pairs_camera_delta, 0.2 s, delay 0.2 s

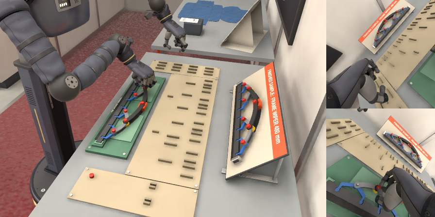R -76 -87 1202, -1 81 58, 97 15 -19, 2, tips 18 33 106, 18 56 109, 6 45 63, -10 42 56, -22 42 51. L 53 -261 1288, -1 81 58, -86 -31 41, 25, tips 16 -20 106, 16 -75 108, 7 -44 74, -10 -40 65, -21 -39 59. Camera 658, 2 -81 -58

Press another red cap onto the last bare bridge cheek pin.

R: position x=+0 y=+0 z=+0 rotation rx=+0.0 ry=+0.0 rz=+0.0 grip=+4 thumb thumb_x=+0 thumb_y=-4 thumb_z=+1 index index_x=+0 index_y=+3 index_z=+0 middle middle_x=+0 middle_y=-1 middle_z=+0 ring ring_x=+0 ring_y=+0 ring_z=+0 little little_x=+1 little_y=+0 little_z=+0 | L: position x=+0 y=+0 z=+0 grip=+1 thumb thumb_x=+1 thumb_y=+0 thumb_z=+0 index index_x=+1 index_y=+1 index_z=+0 middle middle_x=+0 middle_y=+0 middle_z=+0 ring ring_x=+0 ring_y=-1 ring_z=+0 little little_x=+0 little_y=+0 little_z=+0
